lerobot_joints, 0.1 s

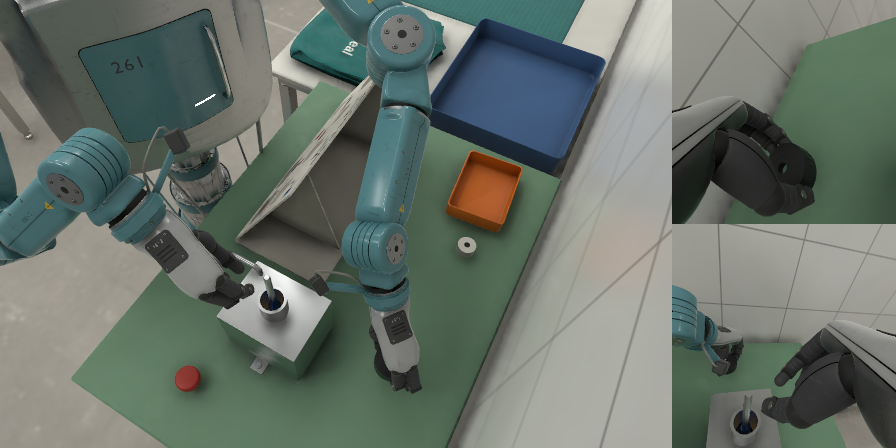R joints 46 15 -36 115 29 -93 62, 495 -28 252, 1 46 -89, 100 -3 0, 8, tips 15 30 125, 15 63 126, 6 43 74. L joints 78 17 -102 58 52 -43 59, 638 125 54, 0 1 -100, -100 7 0, 45, tips 16 -16 124, 21 -75 125, 4 -77 125. Torso joints 399. Base. Camera 798 -51 840, -46 24 -85, 48 88 -1
{"right_j1.pos": 46.2, "right_j2.pos": 14.8, "right_j3.pos": -35.6, "right_j4.pos": 114.6, "right_j5.pos": 29.1, "right_j6.pos": -93.0, "right_j7.pos": 61.6, "right_grip.pos": 8, "right_thumb_x.pos": 14.9, "right_thumb_y.pos": 30.4, "right_thumb_z.pos": 124.5, "right_index_x.pos": 15.4, "right_index_y.pos": 63.0, "right_index_z.pos": 125.6, "right_middle_x.pos": 6.0, "right_middle_y.pos": 43.4, "right_middle_z.pos": 74.1, "left_j1.pos": 78.3, "left_j2.pos": 17.0, "left_j3.pos": -102.4, "left_j4.pos": 57.8, "left_j5.pos": 52.2, "left_j6.pos": -43.2, "left_j7.pos": 58.8, "left_grip.pos": 47, "left_thumb_x.pos": 16.1, "left_thumb_y.pos": -15.9, "left_thumb_z.pos": 124.4, "left_index_x.pos": 21.1, "left_index_y.pos": -75.2, "left_index_z.pos": 125.5, "left_middle_x.pos": 4.1, "left_middle_y.pos": -76.9, "left_middle_z.pos": 125.2, "t1.pos": 399.5, "forward.pos": 0.0, "left.pos": 0.0, "turn_left.pos": 0.0}

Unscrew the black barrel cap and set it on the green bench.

{"right_j1.pos": 46.1, "right_j2.pos": 12.7, "right_j3.pos": -37.2, "right_j4.pos": 113.4, "right_j5.pos": 27.0, "right_j6.pos": -92.1, "right_j7.pos": 62.5, "right_grip.pos": 8, "right_thumb_x.pos": 14.7, "right_thumb_y.pos": 30.3, "right_thumb_z.pos": 124.8, "right_index_x.pos": 15.2, "right_index_y.pos": 63.6, "right_index_z.pos": 125.8, "right_middle_x.pos": 6.0, "right_middle_y.pos": 43.3, "right_middle_z.pos": 74.0, "left_j1.pos": 74.8, "left_j2.pos": 15.2, "left_j3.pos": -102.4, "left_j4.pos": 52.4, "left_j5.pos": 52.3, "left_j6.pos": -37.6, "left_j7.pos": 54.5, "left_grip.pos": 32, "left_thumb_x.pos": 17.4, "left_thumb_y.pos": -45.9, "left_thumb_z.pos": 116.4, "left_index_x.pos": 19.8, "left_index_y.pos": -54.5, "left_index_z.pos": 120.6, "left_middle_x.pos": 4.7, "left_middle_y.pos": -65.9, "left_middle_z.pos": 122.2, "t1.pos": 399.6, "forward.pos": 0.0, "left.pos": 0.0, "turn_left.pos": 0.0}
